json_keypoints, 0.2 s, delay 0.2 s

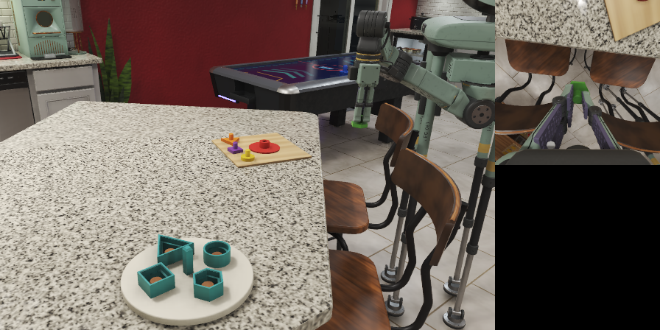R 668 -381 185, 0 1 -100, -96 -28 0, 14. Base. Camera 1898 -352 514, -89 -26 -38, -29 96 2
{"arm": {"points": [667.9, -381.4, 305.4, 684.6, -376.0, 185.5, 651.9, -385.5, 185.3]}, "base": [0.0, 0.0, 0.000]}

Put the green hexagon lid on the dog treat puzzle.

{"arm": {"points": [668.3, -381.2, 305.2, 682.1, -376.6, 185.2, 655.1, -384.5, 185.1]}, "base": [86.1, 49.2, -0.077]}
